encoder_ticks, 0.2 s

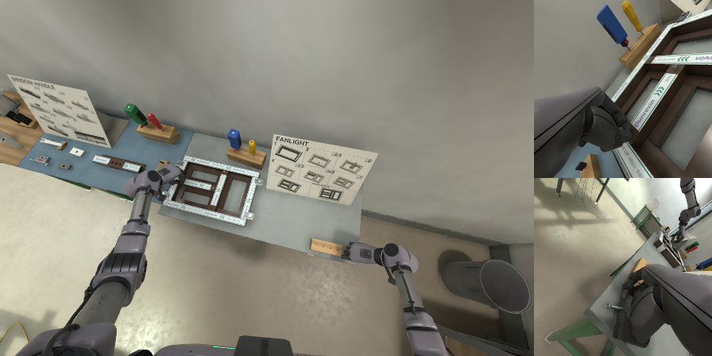R joints -17 30 83 72 -67 -111, 243 -369 6, 12 0 -99, 3 100 0, 7, tips 15 30 108, 22 62 109, 5 43 74, -11 40 66, -27 38 59. L joints 14 25 61 56 -47 -58, 513 443 71, 9 5 -99, -87 49 -5, 0, tips 15 -40 124, 21 -52 125, 5 -53 125, -12 -41 61, -27 -39 55. Torso joints 707. Base. Camera 216 4 944, 36 3 -93, 8 -100 0
1849,2386,2995,2865,1281,784,7,15,30,108,22,62,109,5,43,74,-11,40,66,-27,38,59,2205,2337,2745,2683,1511,1383,0,15,-40,124,21,-52,125,5,-53,125,-12,-41,61,-27,-39,55,707,0,0,2048

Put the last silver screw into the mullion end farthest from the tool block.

1856,2381,2984,2863,1277,773,8,15,30,108,22,62,109,5,43,74,-11,40,66,-27,38,60,2205,2337,2745,2683,1511,1383,0,15,-42,123,21,-51,124,5,-52,124,-11,-41,61,-27,-39,55,707,0,0,2048
